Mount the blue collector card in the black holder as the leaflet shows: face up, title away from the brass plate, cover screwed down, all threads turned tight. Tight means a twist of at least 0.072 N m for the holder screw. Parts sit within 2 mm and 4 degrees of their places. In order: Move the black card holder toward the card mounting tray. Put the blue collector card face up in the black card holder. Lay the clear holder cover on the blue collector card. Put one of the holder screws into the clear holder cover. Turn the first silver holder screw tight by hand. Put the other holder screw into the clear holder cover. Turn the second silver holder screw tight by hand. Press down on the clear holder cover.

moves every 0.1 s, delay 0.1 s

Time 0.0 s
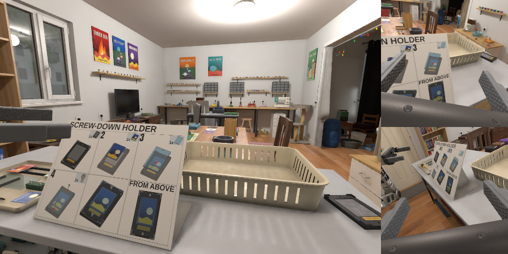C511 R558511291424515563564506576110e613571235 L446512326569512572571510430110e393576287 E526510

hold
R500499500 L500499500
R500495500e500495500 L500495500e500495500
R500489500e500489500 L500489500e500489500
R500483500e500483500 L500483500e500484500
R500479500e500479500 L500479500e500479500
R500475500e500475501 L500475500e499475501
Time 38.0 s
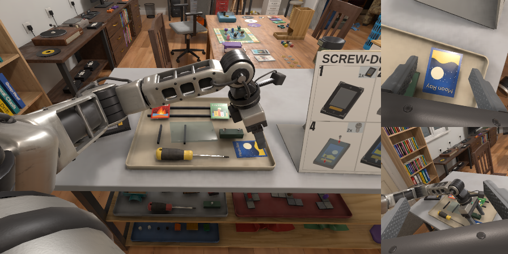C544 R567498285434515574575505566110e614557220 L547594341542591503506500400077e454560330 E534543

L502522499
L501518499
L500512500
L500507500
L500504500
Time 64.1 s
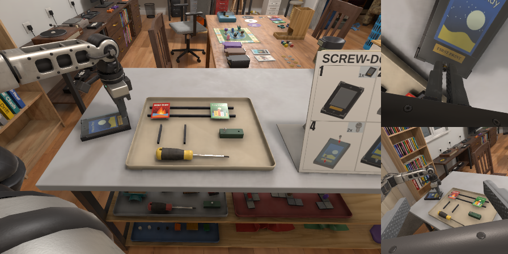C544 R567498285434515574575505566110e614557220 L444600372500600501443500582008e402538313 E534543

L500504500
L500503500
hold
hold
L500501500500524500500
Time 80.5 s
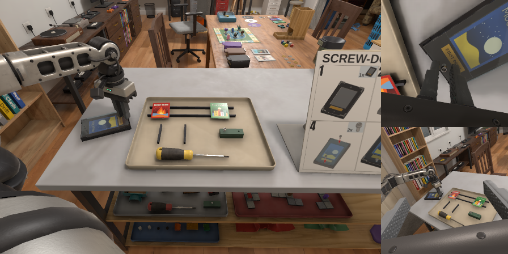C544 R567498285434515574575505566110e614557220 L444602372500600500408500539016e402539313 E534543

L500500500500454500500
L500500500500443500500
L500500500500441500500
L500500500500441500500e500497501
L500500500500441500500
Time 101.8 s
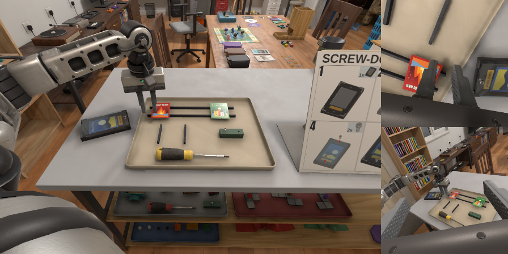C544 R567498285434515574575505566110e614557220 L470591366500600500403500474023e413545321 E534543

L542495491500461499500
L542495491500461499500
L542495490500461500500e531503513
L543496490500461500500e531494514
L543497491500461500500e531494512
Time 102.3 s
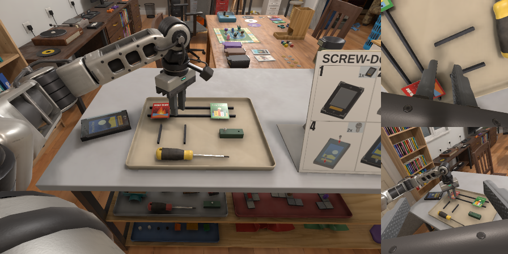C544 R567498285434515574575505566110e614557220 L493588361499600500445500416023e429550328 E534543

L542498491500461500500e533493511
L542498490500461500500e534497508
L542499490500461499500e535495507
L540501491500462499500e533495505
L534503493501466500500
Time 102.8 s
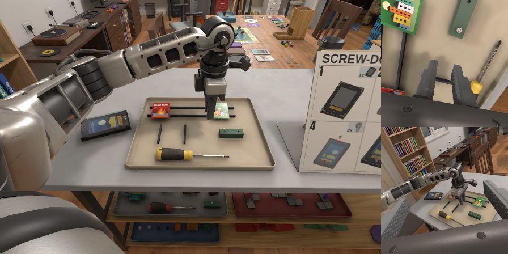C544 R567498285434515574575505566110e614557220 L514587356500600500507500400023e447547334 E534543

L527505494501471500500
L517506496500479499500
L508505498500486499500
L503504500
hold
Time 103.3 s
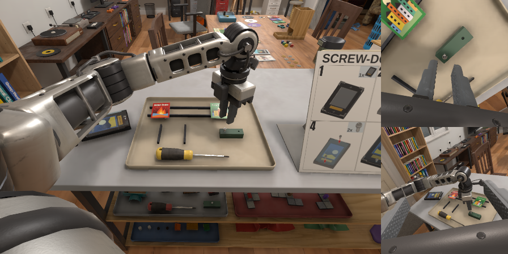C544 R567498285434515574575505566110e614557220 L526589354500600500552500415023e458548334 E534543

L500500500500500500500
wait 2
L500504500
L500509500
L500516500
L500519500
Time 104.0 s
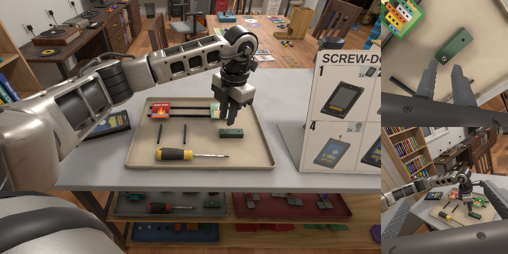C544 R567498285434515574575505566110e614557220 L527591354500600500553500415023e458549334 E534543

L500518500
L500513500
L500508500
L500504500
L500502500
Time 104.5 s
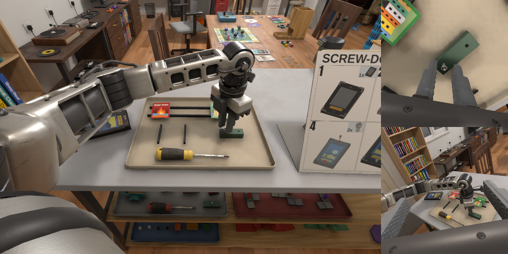C544 R567498285434515574575505566110e614557220 L527599354500600500553500415023e458552333 E534543

hold
L500500500500500500478
hold
hold
hold
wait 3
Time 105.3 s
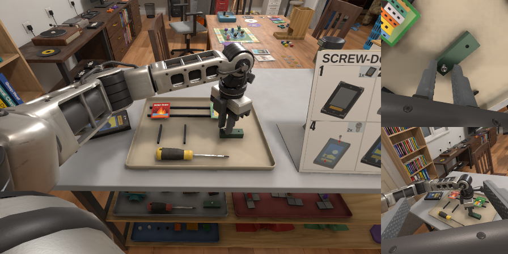C544 R567498285434515574575505566110e614557220 L527600354500600500553500415014e458552333 E534543

hold
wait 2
L500496500
L498492500
L492487501500497500500
L484484501500493500500
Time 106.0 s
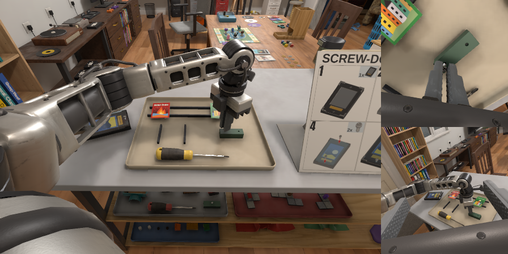C544 R567498285434515574575505566110e614557220 L526597354500600500554500416008e457552333 E534543

L472485501500486500500
L462489502500477500500
L455494503499468501500
L453495503499462501500
L453496503500459500500
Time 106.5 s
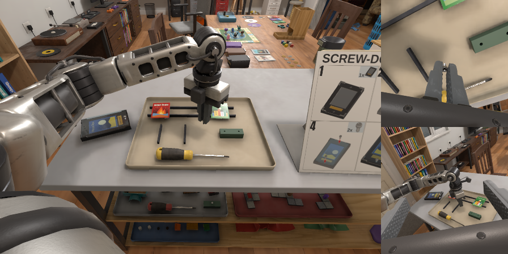C544 R567498285434515574575505566110e614557220 L507591355500600500583500444008e442550333 E534543

L453497502500458500500
L453498502499458500500
L453498503499458501500
L453499503500458501500
L453499502500458500500
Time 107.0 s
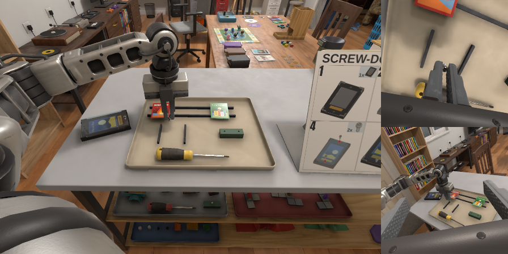C544 R567498285434515574575506566110e614557220 L482590356500600500598500520008e420546325 E534543

L453499503500457500500
L453499503500457500500
L453501503500458501500
L453501502500459501500
L453501502500458500500
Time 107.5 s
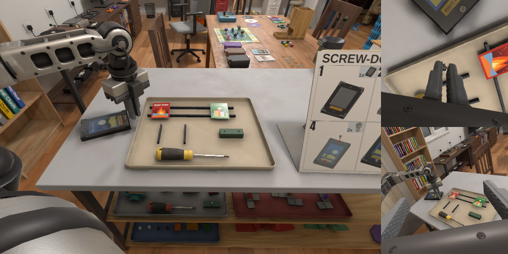C544 R567498285434515574575505566110e614557220 L456590358500600500555500584008e402536313 E534543

L453501503500458500500
L453502503500458500500
L453503503500458500500
L454504503500458500500
L456505503500459500500
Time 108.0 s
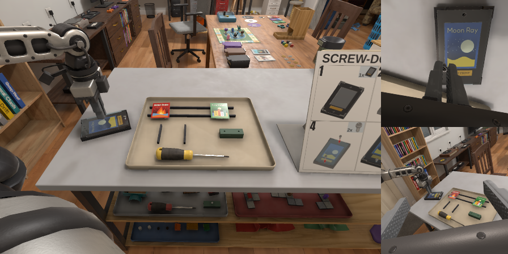C544 R567498285434515574575505566110e614557220 L431591359500600500478500598008e392523301 E534543

L463507502500463500500e495492489
L471507501500468500500e496497492
L481506501500477501500
L490506500500486501500
L496504500500494500500
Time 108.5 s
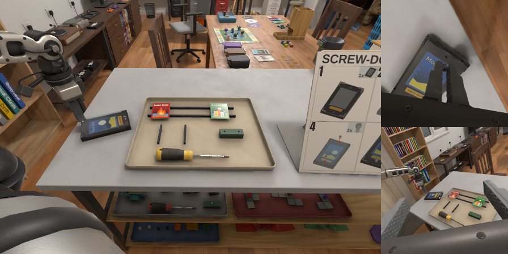C544 R567498285434515574575505566110e614557220 L415595360500600500429500570008e390519295 E534543

hold
L500500500500500500500
hold
hold
L501501500500500500500
L501502500500499500500
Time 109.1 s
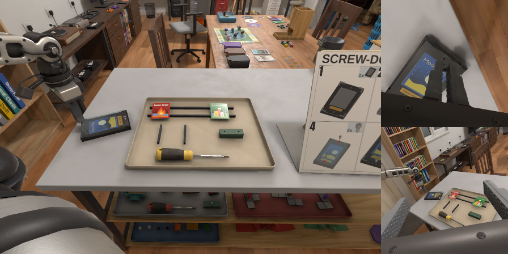C544 R567498285434515574575505566110e614557220 L414595360500600500426500567008e390519295 E534543

L500504500500498500500
L500505500500498500500
L501505500
L501505500500499500500
L500505500
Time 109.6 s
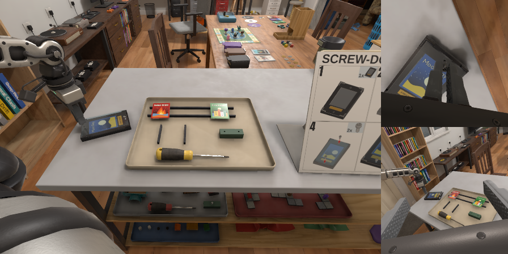C544 R567498285434515574575505566110e614557220 L415597360500600500424500566008e390519296 E534543

L500505500
L500505500
L500505500
L500505500
L500505500
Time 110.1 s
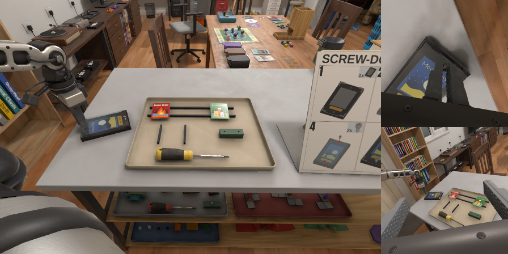C544 R567498285434515574575505566110e614557220 L415600360500600500424500565008e391520296 E534543

L499504500
hold
L500501500
hold
hold
L500500500500524500500
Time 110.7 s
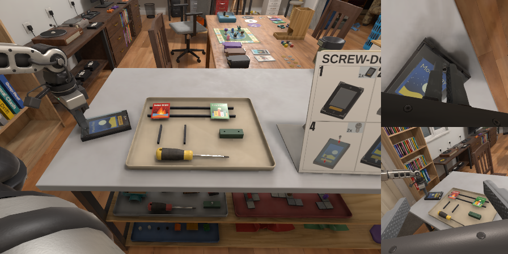C544 R567498285434515574575505566110e614557220 L415602360500600500424500565008e391520297 E534543

L500500500500549500500
L500500500500558500500
L500500500500559500500
L500500501500559500500
L500500501500559500500
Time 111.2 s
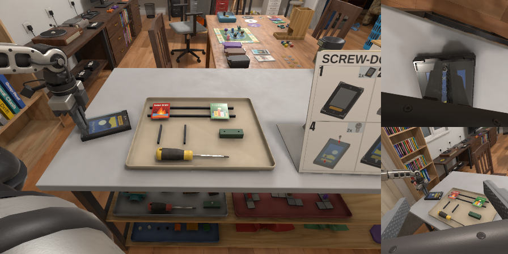C544 R567498285434515574575505566110e614557220 L415602360500600500504500600008e391520297 E534543

L500500500500559500500e499503499
L500500500500559500500
L500500500500559500500
L500500500500559500500
L500500500500559500500
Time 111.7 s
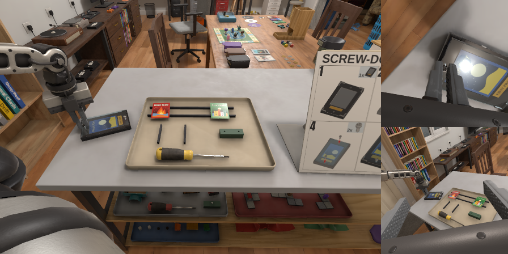C544 R567498285434515574575505566110e614557220 L415602360500600500591500542008e391521297 E534543

L500500500500559500500
L500500500500559500500
L500500500500559500500
L501500500500559500500e499504499
L501500500500559500500
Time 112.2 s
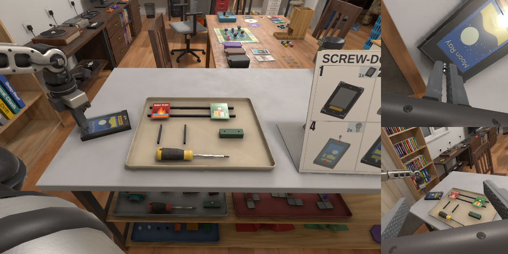C544 R567498285434515574575505566110e614557220 L414602360500600500579500438008e391520297 E534543

L501500500499559500500
L501500500499559500500
L500500500500560500500
L500500500500560499500
L500500500499559500500
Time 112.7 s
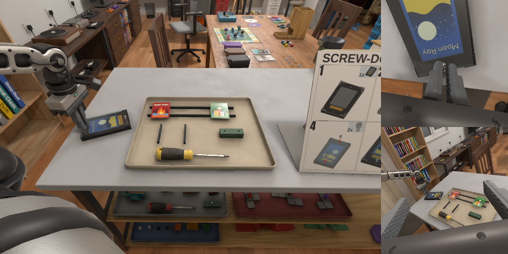C544 R567498285434515574575505566110e614557220 L414601360500600500480500402008e390521296 E534543

L500500500500559500500
L500500500500559500500
L500500500499559500500e499503499
L500500500499559500500
L500500500500555500510
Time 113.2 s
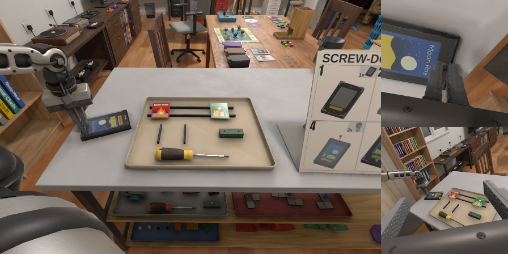C544 R567498285434515574575506566110e614557220 L415602360500600500404500473008e390522296 E534543

L500500500500535500508
L500500500500509500500
L500500500500478500500
L500500500500453500500
L500500500500443500500
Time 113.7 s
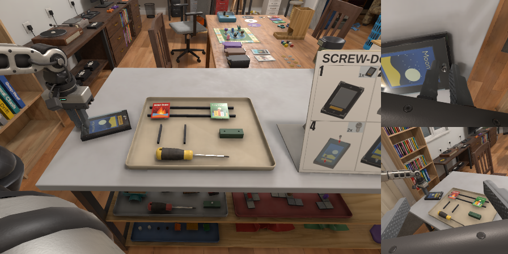C544 R567498285434515574575505566110e614557220 L415602360500600500400500491016e390522297 E534543

L500500500500441500500e499503499
L500500500500441500500
L500500500500441500500
L500500500500441500500
L500500500500441500500
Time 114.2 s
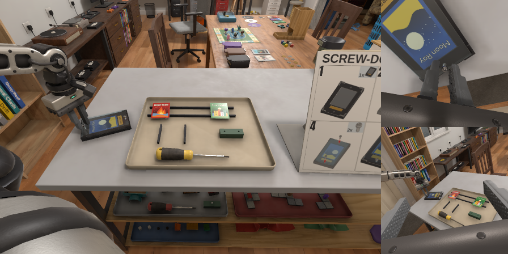C544 R567498285434515574575505566110e614557220 L415602360500600500452500412016e390522296 E534543

L500500500500441500500
L500500500500441501500
L500500500500441501500
L500500500501441500500
L500500500501441500500e499502499
